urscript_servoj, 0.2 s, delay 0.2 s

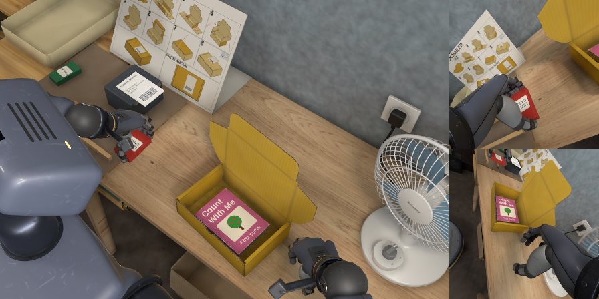R joints 37 83 -53 131 79 -45 -4, 390 -251 144, 0 0 -100, 64 77 0, 50, tips 15 14 124, 23 80 125, 7 79 125, -10 40 66, -21 39 59. L joints 45 73 -72 136 26 -69 76, 421 264 101, 2 0 -100, -100 -5 -2, 75, tips 16 -2 124, 21 -92 126, 4 -92 125, -13 -93 122, -28 -88 109. Torso joints 682. Base. Camera -30 -393 1116, 46 38 -80, 64 -77 1
servoj([0.6487, 1.4566, -0.9186, 2.2930, 1.3713, -0.7919, -0.0735]) # right
rq_move(121) # right
set_thumb([0.015, 0.014, 0.124]) # right
set_index([0.023, 0.080, 0.125]) # right
set_middle([0.007, 0.079, 0.125]) # right
set_ring([-0.010, 0.040, 0.066]) # right
set_little([-0.021, 0.039, 0.059]) # right
servoj([0.7920, 1.2791, -1.2553, 2.3736, 0.4527, -1.1974, 1.3217]) # left
rq_move(56) # left
set_thumb([0.016, -0.002, 0.124]) # left
set_index([0.021, -0.092, 0.126]) # left
set_middle([0.004, -0.092, 0.125]) # left
set_ring([-0.013, -0.093, 0.122]) # left
set_little([-0.028, -0.088, 0.109]) # left
set_torso([0.682])
set_base([0.000, 0.000, 0.0000])

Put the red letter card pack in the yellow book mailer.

servoj([0.6496, 1.4580, -0.9177, 2.2935, 1.3747, -0.7920, -0.0748]) # right
rq_move(120) # right
set_index([0.023, 0.080, 0.126]) # right
set_ring([-0.010, 0.041, 0.066]) # right
servoj([0.8558, 0.9268, -1.2977, 2.3959, 0.4013, -1.5347, 1.3880]) # left
rq_move(94) # left
set_thumb([0.016, -0.022, 0.124]) # left
set_index([0.020, -0.079, 0.126]) # left
set_middle([0.004, -0.088, 0.125]) # left
set_ring([-0.012, -0.089, 0.122]) # left
set_base([0.000, 0.000, -0.0003])
